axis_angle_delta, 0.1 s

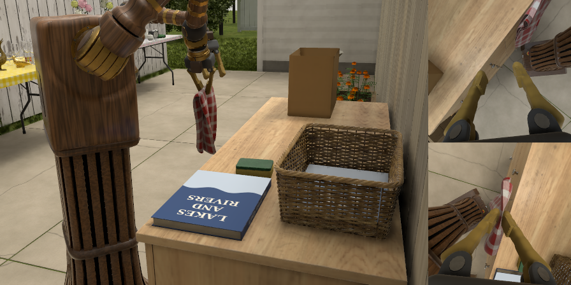R 387 -44 998, 24 25 -94, 73 -68 1, 3. L 494 111 1018, 6 -50 -87, -99 -12 0, 51. Camera -156 -1282 1279, 40 86 -32, 90 -43 -3

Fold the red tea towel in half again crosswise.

right position: 0.0 0.0 0.0; rotation: -0.35 -0.93 0.08 0.1; gripper: 0.0
